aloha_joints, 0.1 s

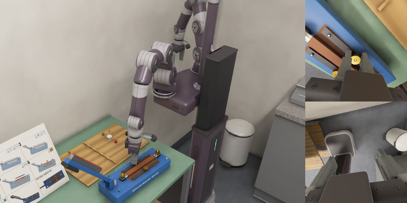R joints 20 17 -7 144 0 26 -20, 303 -279 253, 0 0 -100, 0 -100 0, 94. L joints 106 26 47 90 0 17 -74, -33 517 84, 0 -1 -100, 53 -85 1, 22. Torso joints 779. Base. Camera -810 1409 1127, 52 -68 -51, -77 -63 5
[1.847, 0.457, 0.818, 1.578, 0.001, 0.298, -1.290, 0.24, 0.357, 0.301, -0.121, 2.506, 0.001, 0.457, -0.357, 1.00, 0.779, 0.000, 0.000, 0.000]

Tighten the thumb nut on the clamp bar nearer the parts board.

[1.848, 0.456, 0.818, 1.579, 0.000, 0.297, -1.442, 0.17, 0.357, 0.300, -0.121, 2.507, 0.001, 0.457, -0.357, 1.00, 0.779, 0.000, 0.000, 0.000]
